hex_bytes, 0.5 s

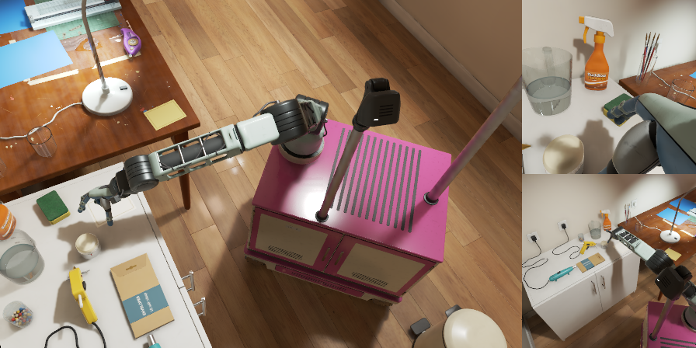R -381 1174 596, -23 85 -48, -90 0 44, 81, tips 13 -9 104, 20 87 105, 5 89 105, -8 33 56, -18 33 50. Camera 1296, 7 84 54, 100 -8 0

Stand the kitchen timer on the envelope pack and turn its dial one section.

7F4836B758068118020648018108047FF8038048007D28008018007F47FA7FF801
